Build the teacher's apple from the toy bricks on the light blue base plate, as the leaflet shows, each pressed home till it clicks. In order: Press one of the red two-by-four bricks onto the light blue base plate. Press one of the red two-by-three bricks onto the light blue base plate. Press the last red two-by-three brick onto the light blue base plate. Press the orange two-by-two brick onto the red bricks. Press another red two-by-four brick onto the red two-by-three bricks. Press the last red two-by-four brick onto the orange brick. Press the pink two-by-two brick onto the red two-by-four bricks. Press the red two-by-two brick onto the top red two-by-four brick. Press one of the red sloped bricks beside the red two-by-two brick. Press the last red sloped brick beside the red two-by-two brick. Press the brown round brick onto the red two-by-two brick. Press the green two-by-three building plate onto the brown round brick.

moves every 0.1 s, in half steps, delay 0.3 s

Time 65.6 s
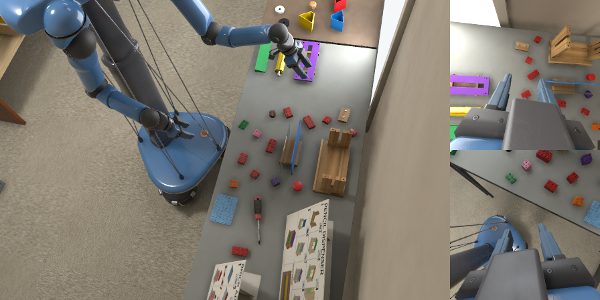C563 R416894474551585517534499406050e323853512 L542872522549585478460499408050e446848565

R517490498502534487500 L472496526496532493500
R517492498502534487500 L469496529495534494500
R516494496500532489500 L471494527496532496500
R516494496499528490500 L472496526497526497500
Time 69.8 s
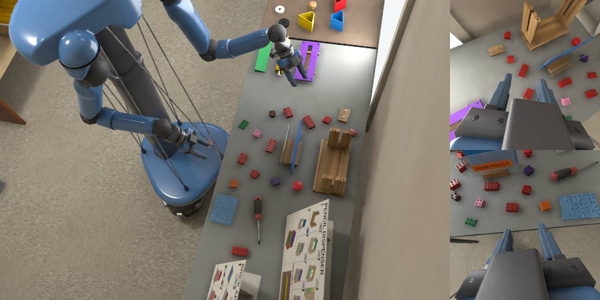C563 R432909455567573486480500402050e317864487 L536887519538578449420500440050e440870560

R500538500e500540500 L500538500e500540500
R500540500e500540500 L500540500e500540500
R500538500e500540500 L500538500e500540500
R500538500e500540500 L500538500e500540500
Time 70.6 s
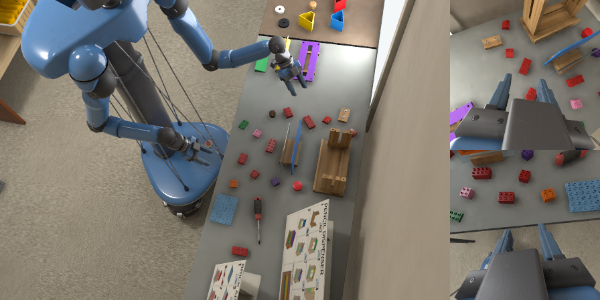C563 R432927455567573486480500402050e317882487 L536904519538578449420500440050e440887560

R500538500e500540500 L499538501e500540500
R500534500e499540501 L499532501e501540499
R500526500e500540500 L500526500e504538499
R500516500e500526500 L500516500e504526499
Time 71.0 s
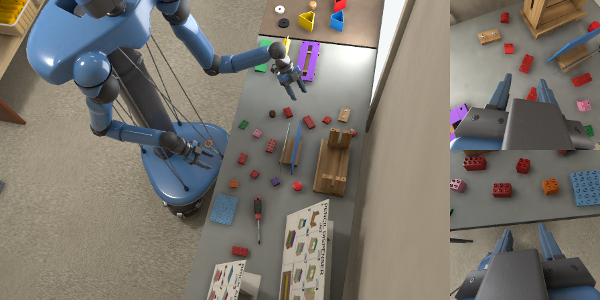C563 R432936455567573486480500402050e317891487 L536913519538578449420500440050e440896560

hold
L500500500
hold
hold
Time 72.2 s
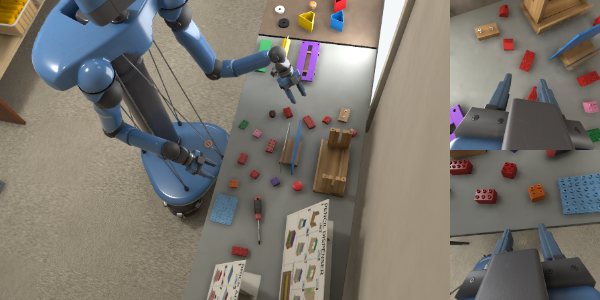C563 R436937442567573487480500402050e329902491 L536919519538577449420500440050e441904560

R525488394
R526488395
R528488394
R527490392
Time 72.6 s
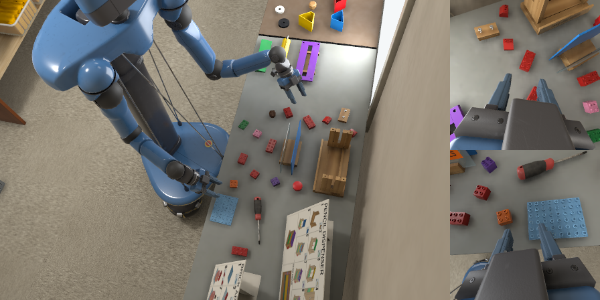C563 R442934418567573487481500402050e348907482 L536919519538578449420500440050e441904560

R525490394
R525490394
R526490395
R526492395
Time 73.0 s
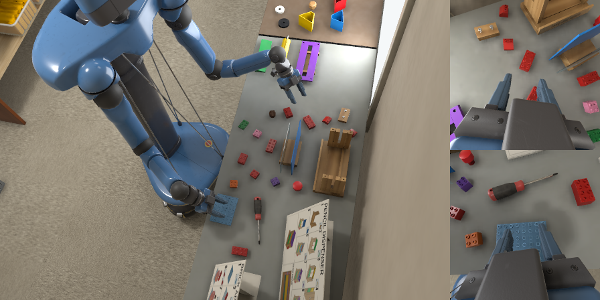C563 R448932394567573487481500402050e362906464 L536919519538578449420500440050e441904560

R523496403
R520500417
R513506440
R510510461
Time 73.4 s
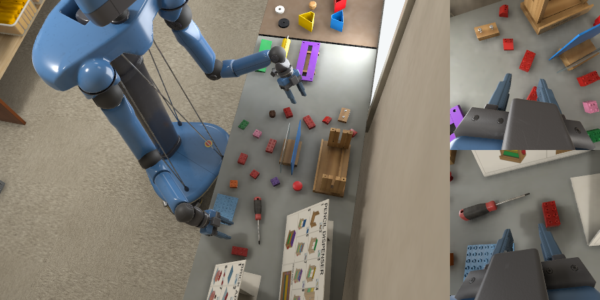C563 R454930371567573487481500402050e373900445 L536919519538578449420500440050e441904560

R505508482
hold
hold
R508508500500502500493
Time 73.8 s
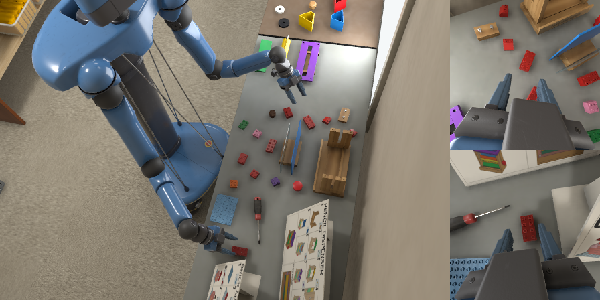C563 R457932357567573487481500402050e378893433 L536919519538578449420500440050e441904560

R518520499
R523532498
R523536495
R517536495
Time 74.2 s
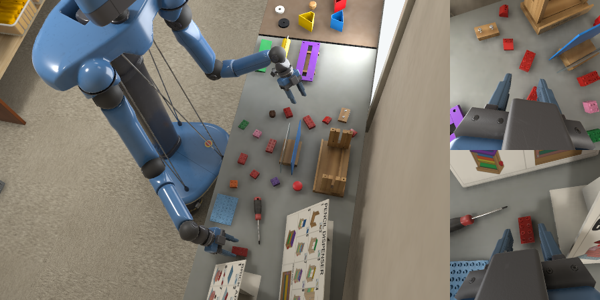C563 R458933356567573486480500402050e379892433 L536919519538578449420500440050e441904560

R510530499
R503516500
hold
hold
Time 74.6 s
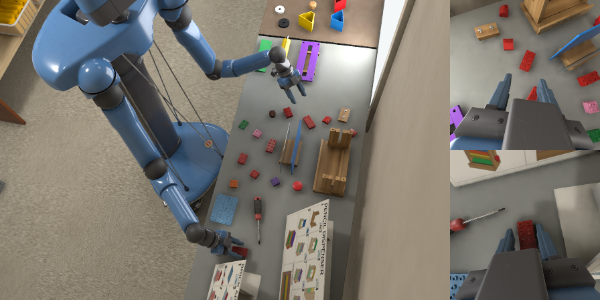C563 R463940355567573486480500402043e382890431 L536919519538578449420500440050e441904560

R500498500500500500460
R500500500500500500460
R500500500500500500460
R499500501500500500462
hold
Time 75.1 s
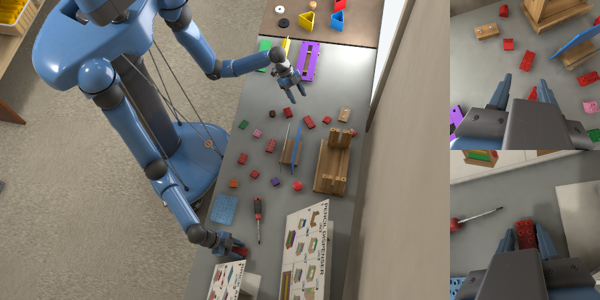C563 R463942355566573486480500402043e382890430 L536919519538578449420500440050e441904560

hold
R500498500500502500500
R500490506500508500500
R496482514500514500500
R493482522500524500500
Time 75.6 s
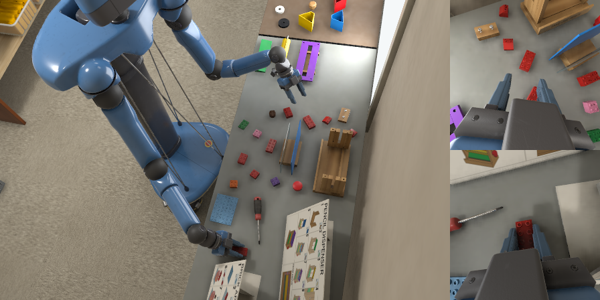C563 R463942355566573486480500402030e382890430 L536919519538578449420500440050e441904560

R490484528500532500500
R487486531500536500500
R486488532499536499500
R487492533499538499500
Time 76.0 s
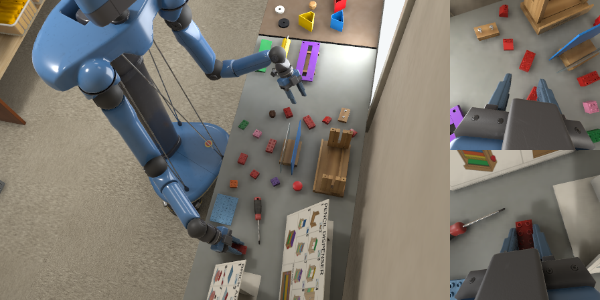C563 R462940358564574479469500405030e380894436 L536919519538578449420500440050e441904560

R487492533500538500500
R486492532500538500500
R486494532500538500500
R486496535500538500500
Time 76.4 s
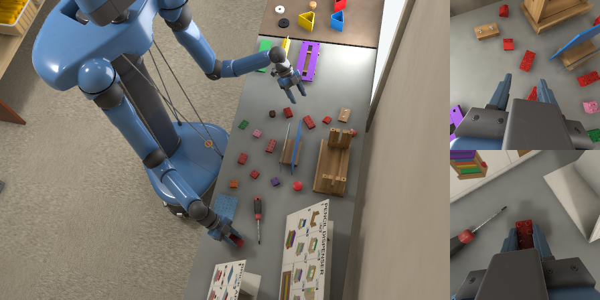C563 R459937365556573461444500417030e376900449 L536919519538578449420500440050e441904560

R486494535501538499500
R486494535501538499500
R484496536500538500500
R484496536500538500500
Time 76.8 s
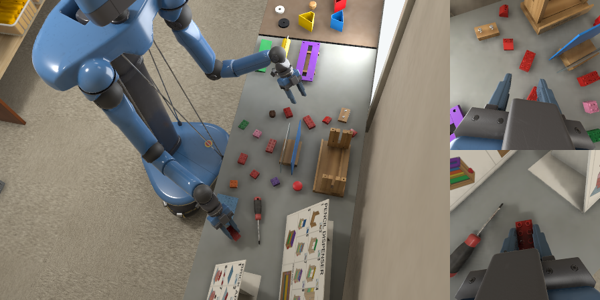C563 R456936372543573447422499437030e373903457 L536919519538578449420500440050e441904560

R483494535500538500500
R483494535501538501500
R484496536501538501500
R485496538500538500500
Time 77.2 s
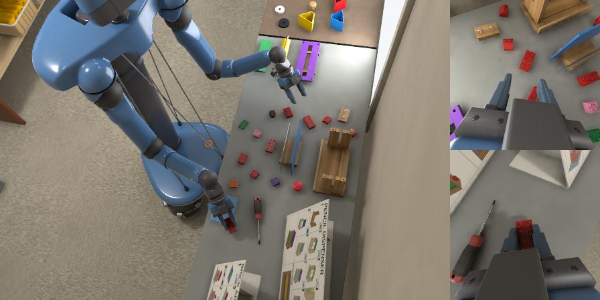C563 R453934380526573437408500462030e373904462 L536919519538578449420500440050e441904560

R484496539500538500500
R483498537500538500500
R483500537500536500500
R486502535500532500500
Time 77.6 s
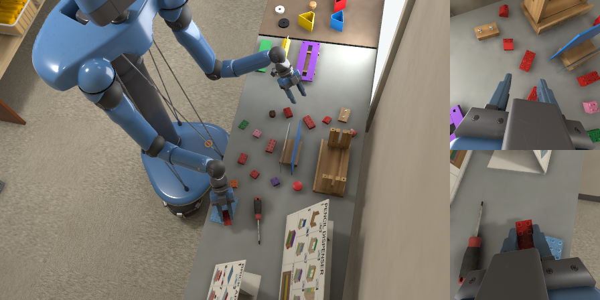C563 R449933388507573432401500490030e375904464 L536919519538578449420500440050e441904560

R487504531500530500500
R490508522501522499500
R494512517503514500500
R497512508501508501500
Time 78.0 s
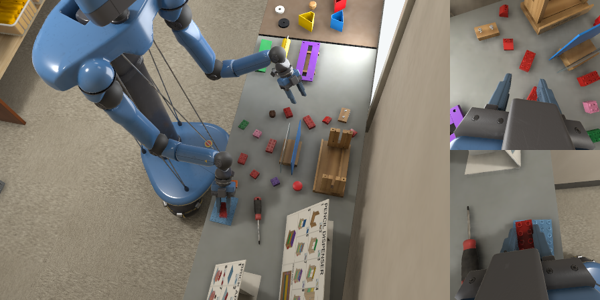C563 R446933396488573433401500517030e379903465 L536919519538578449420500440050e441904560

R500508503
R500504500
hold
hold
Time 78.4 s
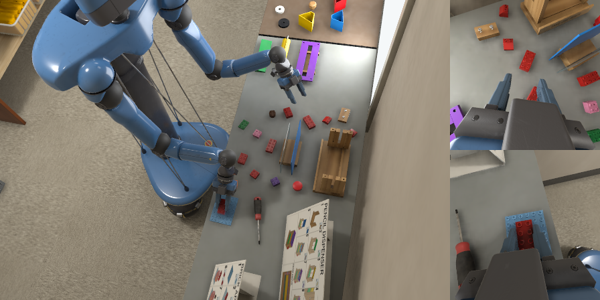C563 R444936400480573435404500529030e381902465 L536919519538578449420500440050e441904560

hold
R500508500
R500514500
R500516500
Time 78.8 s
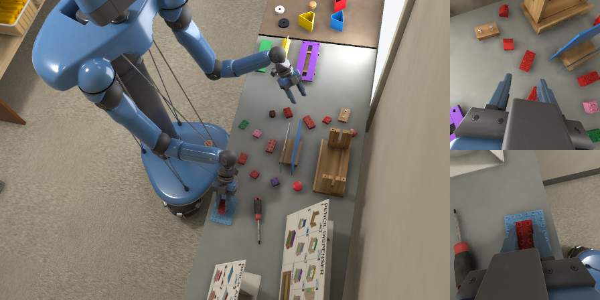C563 R444936400480573435404500529030e381902465 L536919519538578449420500440050e441904560

R500512500
R500510500
R500512500501500499500
R500514500
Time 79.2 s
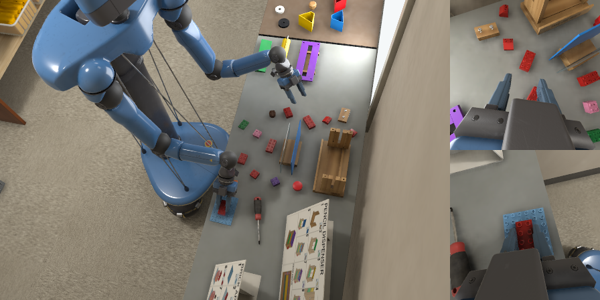C563 R444939400480573435404500529030e381902466 L536919519538578449420500440050e441904560

R500522500503500500500
R500530500506500500500
R500536500
R499532501
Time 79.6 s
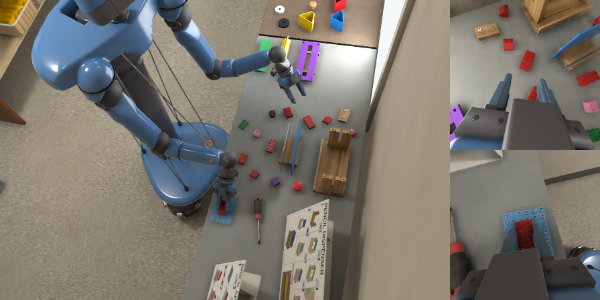C563 R444940400480573435404500529030e381902465 L536919519538577449420500440050e441904560

hold
hold
R500516500503500500500
R500504500501500499512
R500502500
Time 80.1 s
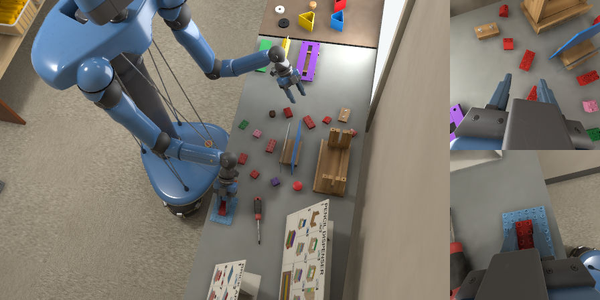C563 R444941400480573435404500530030e382902465 L535919520538577449420500440050e440904560

R500500500500500500500
hold
hold
hold
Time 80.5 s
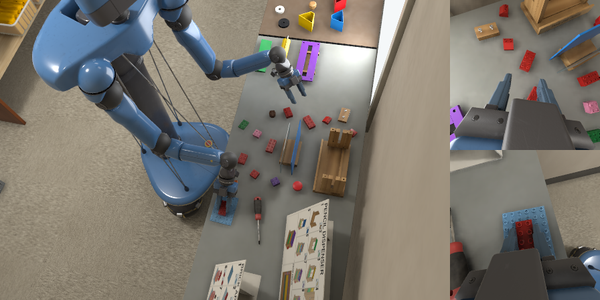C563 R444941400480573435404500530030e381902466 L536919519538578449420500440050e441904560

R500496500
R500478500
R501462504500498500500
R507462520500486500500
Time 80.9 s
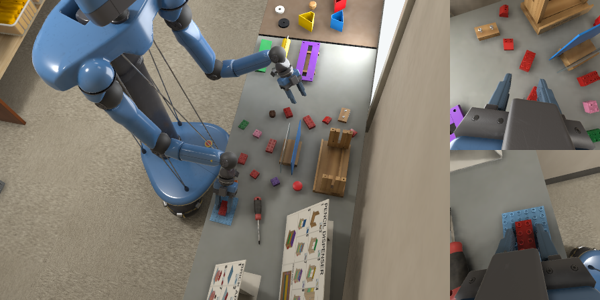C563 R444941400480573435404500530042e381902466 L536919519538578449420500440050e441904560

R514470539500472500523
R516480550500464500500
R519488553500462500500
R519494553500462500500
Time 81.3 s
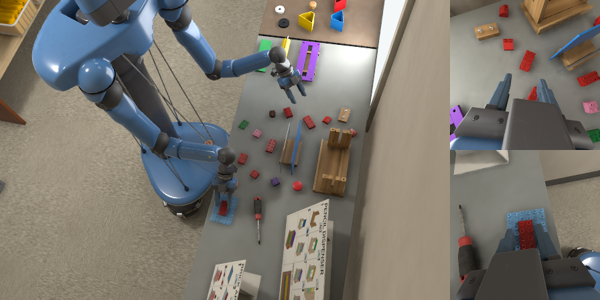C563 R445934403485573433403500522042e380903466 L536919519538578449420500440050e441904560

R520494552500462500500
R519496553501462501500
R519496553501464501500
R519496553501464499500
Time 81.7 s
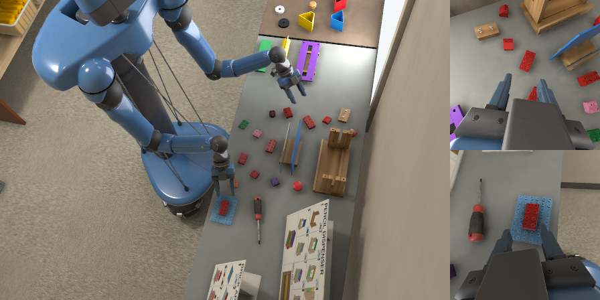C563 R449931415505573432400500493061e372905471 L536919519538578449420500440050e441904560

R517496555501462499500
R518498556500462500500
R518498556500462500500
R518496556500462500500
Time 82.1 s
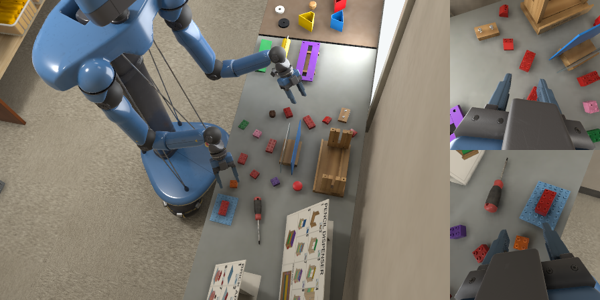C563 R454930427524574437406500466065e364906474 L536919519538578449420500440050e441904560

R517496557501462501500
R517498557501464501500
R516498556501464499500
R517498557501462499500
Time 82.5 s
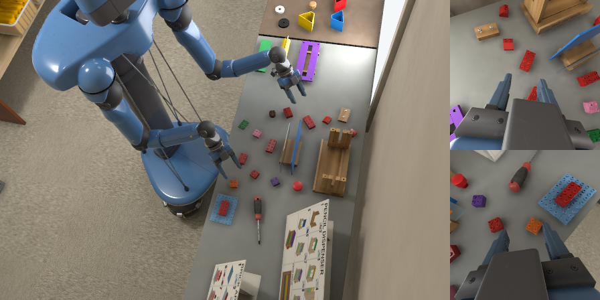C563 R458929439541574446420500440065e357907475 L536919519538578449420500440050e441904560

R516500556500462500500
R514504552500466500500
R512506546500472500500
R510510534500478500500
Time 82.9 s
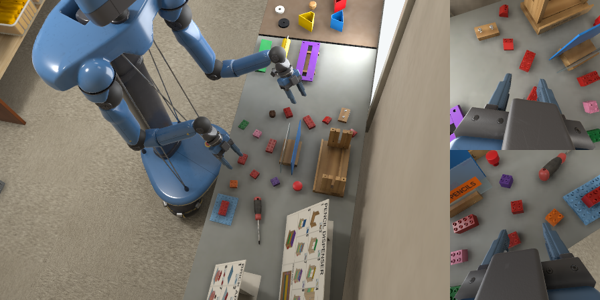C563 R461929452554574460440500420065e353907476 L536919519538578449420500440050e441904560

R506514524501484501500
R502510511
R500504503500498500500
hold
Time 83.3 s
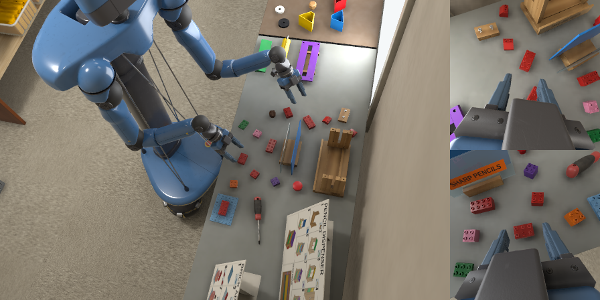C563 R464931461561574471457500410065e351907476 L536919519538578449420500440050e441904560

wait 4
R501498499
hold
hold
hold
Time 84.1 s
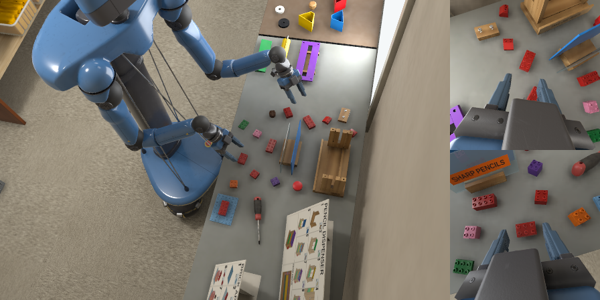C563 R464932462561574473459500409065e350907476 L536919519538578449420500440050e441904560

R506510497500500500494
R514520495
R520530493
R522538491
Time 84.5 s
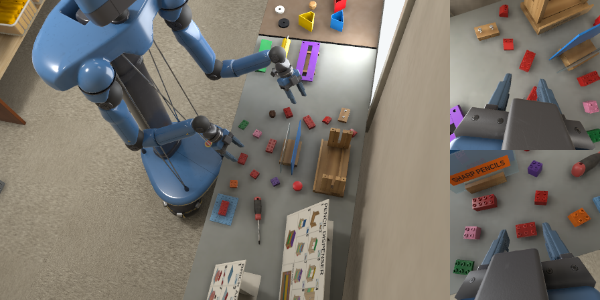C563 R464932462561574473459500409065e351907476 L536919519538578449420500440050e441904560

R515536492
R507530496500498500500
R503516497
R500504500
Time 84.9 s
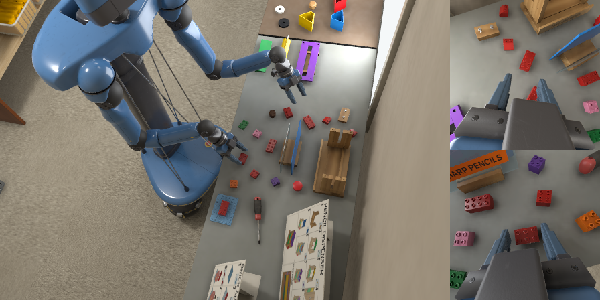C563 R469939460561574473459500409059e354907476 L536919519538578449420500440050e441904560

hold
R500500500500500500460
R500500500500500500460
R500500500500500500460
R500498500500500500460
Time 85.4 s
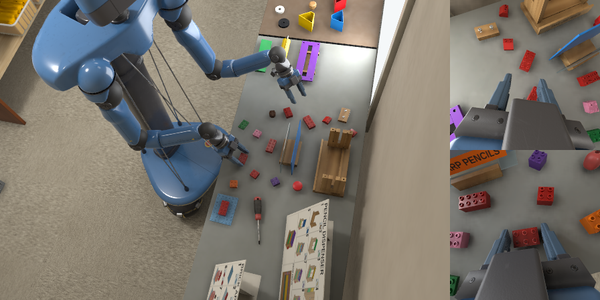C563 R469942460561574473460500408059e354907476 L536919519538578449420500440050e441904560

R499496499500500500490
R497480494500500500490
R494462487500500500490
R485452462500498500500
